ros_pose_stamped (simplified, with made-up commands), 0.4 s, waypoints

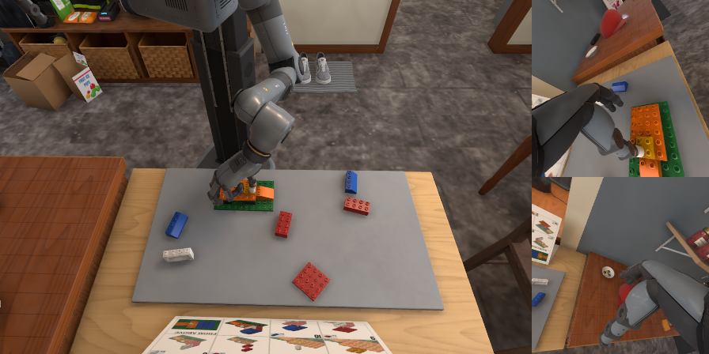R 525 42 475, 0 0 -100, 100 0 0, 96, tips 17 -13 122, 29 106 123, 6 107 125, -18 107 121. L 425 362 86, 0 2 -100, -80 60 1, 76, tips 16 0 124, 28 -93 125, 6 -93 124, -13 -40 66. Base. Camera 768 633 743, -51 -27 -81, -45 89 -2
right_pose: {position: {x: 0.5254, y: 0.0418, z: 0.4755}, orientation: {x: -0.707, y: -0.707, z: 0.000, w: 0.000}}
right_gripper: {position: 0.0960}
right_thumb: {thumb_x: 0.0168, thumb_y: -0.0127, thumb_z: 0.1219}
right_index: {index_x: 0.0291, index_y: 0.1060, index_z: 0.1235}
right_middle: {middle_x: 0.0056, middle_y: 0.1070, middle_z: 0.1246}
right_ring: {ring_x: -0.0180, ring_y: 0.1068, ring_z: 0.1211}
left_pose: {position: {x: 0.4249, y: 0.3620, z: 0.0859}, orientation: {x: -0.446, y: 0.895, z: 0.008, w: 0.005}}
left_gripper: {position: 0.0760}
left_thumb: {thumb_x: 0.0164, thumb_y: -0.0002, thumb_z: 0.1236}
left_index: {index_x: 0.0278, index_y: -0.0925, index_z: 0.1247}
left_middle: {middle_x: 0.0056, middle_y: -0.0929, middle_z: 0.1244}
left_ring: {ring_x: -0.0131, ring_y: -0.0403, ring_z: 0.0664}
base: {forward: 0.0000, left: 0.0000, turn_left: 0.000}

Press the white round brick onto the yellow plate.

right_pose: {position: {x: 0.5260, y: 0.0427, z: 0.4755}, orientation: {x: -0.707, y: -0.707, z: 0.000, w: 0.000}}
left_pose: {position: {x: 0.4244, y: 0.3628, z: 0.0956}, orientation: {x: -0.446, y: 0.895, z: -0.001, w: 0.007}}
left_gripper: {position: 0.0746}
left_thumb: {thumb_x: 0.0174, thumb_y: -0.0014, thumb_z: 0.1241}
left_index: {index_x: 0.0282, index_y: -0.0927, index_z: 0.1247}
left_middle: {middle_x: 0.0056, middle_y: -0.0928, middle_z: 0.1243}
left_ring: {ring_x: -0.0133, ring_y: -0.0402, ring_z: 0.0665}
